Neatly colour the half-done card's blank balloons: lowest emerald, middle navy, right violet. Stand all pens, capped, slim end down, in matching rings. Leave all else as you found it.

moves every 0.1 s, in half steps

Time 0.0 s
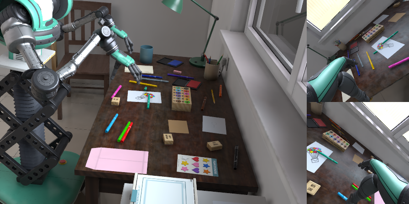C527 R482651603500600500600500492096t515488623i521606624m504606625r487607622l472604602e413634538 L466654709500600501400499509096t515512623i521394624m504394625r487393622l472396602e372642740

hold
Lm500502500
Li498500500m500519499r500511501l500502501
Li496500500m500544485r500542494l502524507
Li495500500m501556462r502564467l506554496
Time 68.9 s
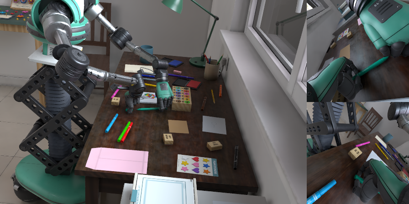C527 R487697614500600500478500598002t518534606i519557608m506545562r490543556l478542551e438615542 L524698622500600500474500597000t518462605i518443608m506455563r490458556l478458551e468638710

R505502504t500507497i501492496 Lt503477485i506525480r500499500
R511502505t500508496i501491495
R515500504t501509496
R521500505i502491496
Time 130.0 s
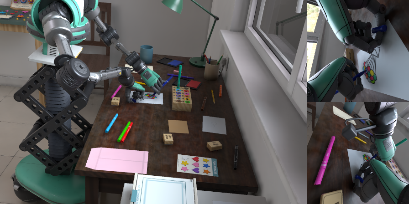C527 R490698640500600500561499579001t518535605i519558606m506545563r490543556l478541551e437627548 L522692662555579528454500589000t519465606i519445606m507455563r490457556l478458551e448646745

L508504504
L510502507
L511500505
L508496504
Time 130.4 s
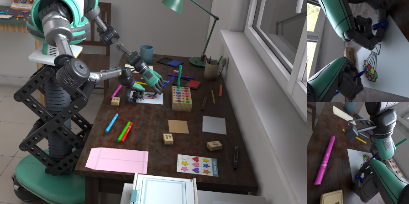C527 R490698640501600500561499579001t518535605i519558606m506545563r490543556l478541551e437627548 L524693663555579528454500589000t519465606i519445606m507455563r490457556l478458551e448645745

L503492500
L492492496
L486496490
L487504489t502480490i505519484
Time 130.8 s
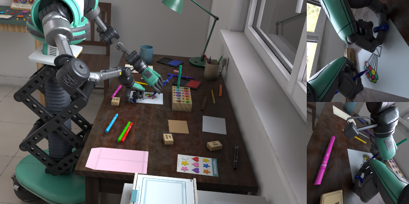C527 R490698640500600500561499579001t518535605i519558606m506545563r490543556l478541551e437627548 L522692662555579528454500589000t519465606i519445606m507455563r490457556l478458551e448645745

L495508493
L503508500
L508504504
L509502506
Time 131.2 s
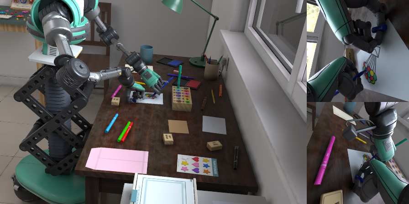C527 R490698640501600500561499579001t518535605i519558606m506545563r490543556l478541551e437627548 L523693662555579528454500589000t519465606i519445606m507455563r490457556l478458551e448646745

L511500505
L509500506
L508500504
L505496504
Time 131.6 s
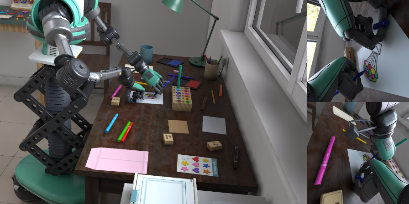C527 R490698640501600500561499579001t518535605i519558606m506545563r490543556l478541551e437627548 L524693663555579528454500589000t519465606i519445606m507455563r490457556l478458551e448645745

L504492502
L499492506
L497496510
L499498508
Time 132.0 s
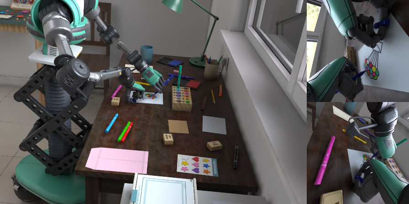C527 R490698640500600500561499579001t518535605i519558606m506545563r490543556l478541551e437627548 L524691664555579528454500589000t519465606i519445606m507455563r490457556l478458551e448645746

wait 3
L500500500
hold
hold
L491502491
L484504484
